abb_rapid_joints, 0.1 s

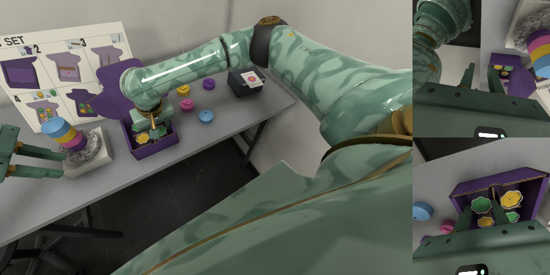R joints 88 23 -99 98 99 -93 110, 479 -74 58, 15 -2 -99, 6 100 -1, 46. L joints 69 54 -58 114 132 -101 -16, 414 165 181, -11 -50 -86, 97 -23 0, 30. Torso joints 346. Base. Camera 123 -37 518, 45 -28 -85, -53 -85 0
T_ROB_R: MoveAbsJ [87.7,23.1,-99.1,98.2,99.4,-93.4,109.8], vmax, fine, tool0;
T_ROB_R: g_MoveTo 45.5;
T_ROB_L: MoveAbsJ [69.0,53.7,-58.2,113.8,132.5,-100.7,-16.3], vmax, fine, tool0;
T_ROB_L: g_MoveTo 30.0;
Set_torso [345.9];
Set_base [0.0,0.0,0.0];

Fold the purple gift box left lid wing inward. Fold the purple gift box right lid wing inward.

T_ROB_R: MoveAbsJ [88.9,23.4,-98.8,99.0,100.8,-94.2,110.3], vmax, fine, tool0;
T_ROB_R: g_MoveTo 55.5;
T_ROB_L: MoveAbsJ [73.4,45.1,-60.1,103.1,130.3,-102.3,-13.8], vmax, fine, tool0;
